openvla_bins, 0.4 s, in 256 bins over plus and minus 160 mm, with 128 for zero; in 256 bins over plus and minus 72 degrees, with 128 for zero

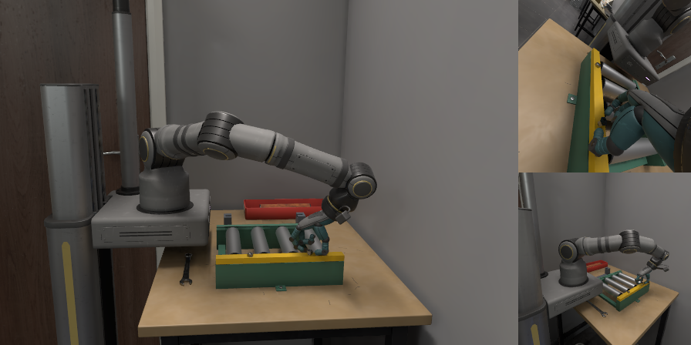R 118 192 983, 0 98 21, -88 -11 47, 16, tips 14 19 91, 14 59 91, 6 36 57. Base. Camera 465, 1 -98 -21

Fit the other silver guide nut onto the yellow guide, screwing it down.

127 128 127 128 41 110 43 128 129 128 128 127 128 128 128 130 128 128 128
